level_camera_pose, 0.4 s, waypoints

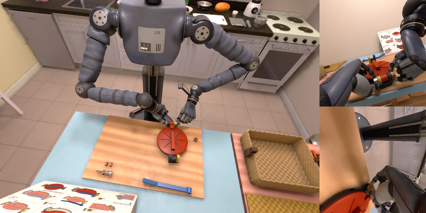R 70 726 481, 64 66 -39, 0 51 86, 7, tips 14 31 124, 16 62 125, 6 45 63, -10 43 56, -22 42 51. L 144 724 480, -49 77 -41, -1 47 88, 5, tips 18 -33 124, 20 -61 125, 7 -45 63, -10 -42 57, -22 -41 51. Camera 770, 4 77 63, 100 -5 0
R517681370564566461500551586007t500500500i500500500m500500500r500500500l500500500 L536681370451577459499547588005t500500500i500500500m500500500r500500500l500500500

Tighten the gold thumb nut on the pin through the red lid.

R518681370564576499500501600000t501503499i500497499r500499501 L535681370450553432500579562000t500497499i499503499r500499499l501501500
